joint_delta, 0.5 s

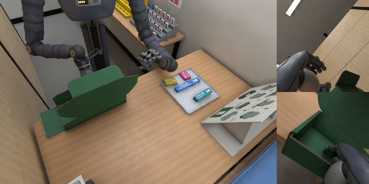R joints 7 22 -46 119 -4 -73 37, 419 -53 12, 9 2 -100, 96 27 9, 96, tips 15 -12 123, 21 105 124, 4 107 126, -12 107 122, -28 103 103. L joints 7 15 7 85 141 -79 -104, 488 169 228, 42 -91 1, 15 5 -99, 32, tips 15 -24 124, 21 -69 126, 4 -72 125, -12 -71 121, -27 -73 110. Torso joints 731. Base. Camera 1011 -13 734, -58 20 -79, 27 96 4

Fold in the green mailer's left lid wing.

R511494501475533486490500t499500500i500500500m502495503r500499500l500501499 L473529478533501614686497t500499500i500500500m500502499r500501500l500502500 T499 B500500500
